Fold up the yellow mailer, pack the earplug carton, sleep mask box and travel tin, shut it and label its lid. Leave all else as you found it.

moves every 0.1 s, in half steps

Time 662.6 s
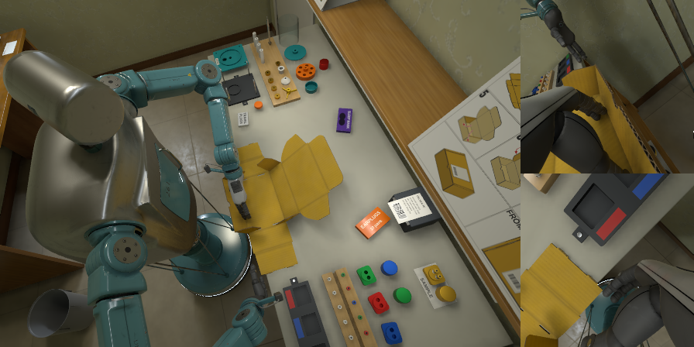C562 R462729279480540589515591462065t515507625i521587626m504588625e426641206 L445742346500600500468500595096t515512623i521394624m504393625e424667435

Rm500501500 L545490536500502500500
L568492549501506502500
L568500549500510500500e534428491
L550516535
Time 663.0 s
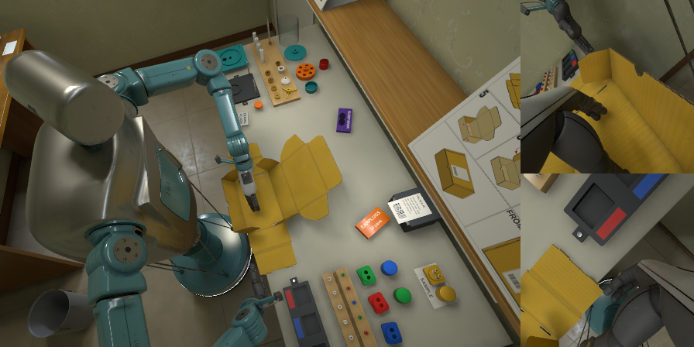C562 R462729279479540589516591462069t515505625i521588626m504589625e426641206 L456741354500600500472500596096t515512623i521394624m504393625e429656435

L525528519
L505522506
Lm499500501
L501516504
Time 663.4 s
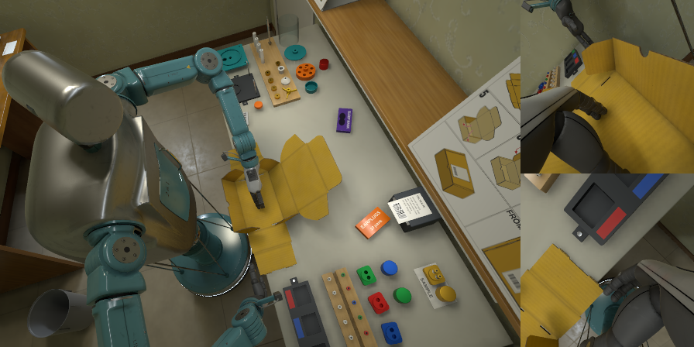C562 R462729279479540589516591462069t515505625i521588626m504589625e426641206 L459743356501600498473502596096t515512623i521394624m506393624e430655434

Lm498500502
L498516504505500504500m497500502
hold
Lt499500500
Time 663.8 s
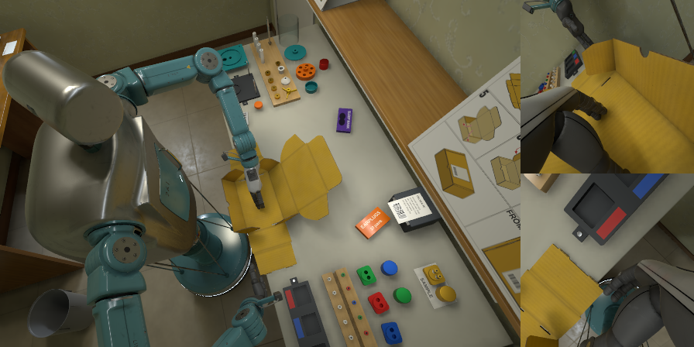C562 R462729279479540589516591462069t515505625i521588626m504589625e426641206 L459743356501600498474503596096t516513623i521394624m505394625e430655435

Lm497500501
R502512503
R503532508 L501516504m496500501
R502546509 L501516504t499499500
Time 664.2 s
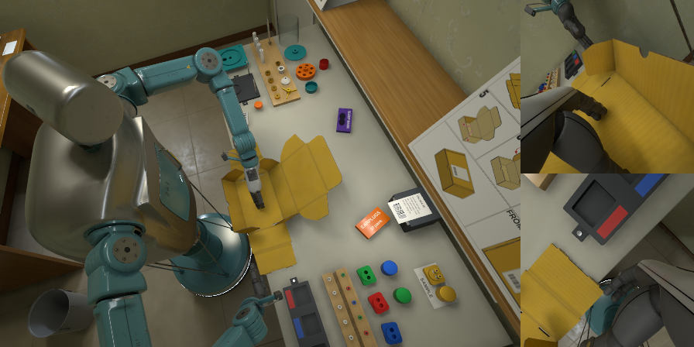C562 R462732280479540589516591463069t515505625i521588626m504589625e428644206 L459743356501600498474503596096t515513623i521394624m505394625e430655435

R501548507 Lm496499501
R497538515
R495520529
R493494533 Lm496499502
